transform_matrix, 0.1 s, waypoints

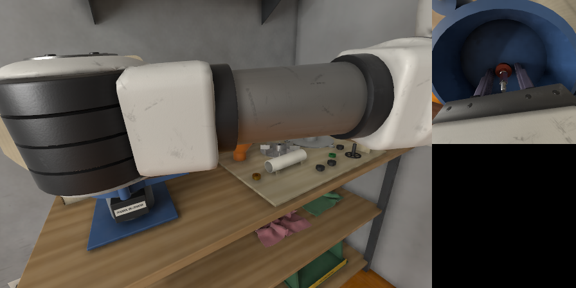R 718 349 128, 0 0 -100, 72 -70 0, 45. Base. Camera 186 326 362, 84 -40 -36, -46 -88 -9
matrix: 0.697 0.717 -0.004 0.718 0.717 -0.697 -0.001 0.349 -0.003 -0.002 -1.000 0.128; gripper: 0.045
base: 0.000 0.000 0.000

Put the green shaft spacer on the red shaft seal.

matrix: 0.697 0.717 -0.003 0.718 0.717 -0.697 -0.002 0.349 -0.004 -0.001 -1.000 0.139
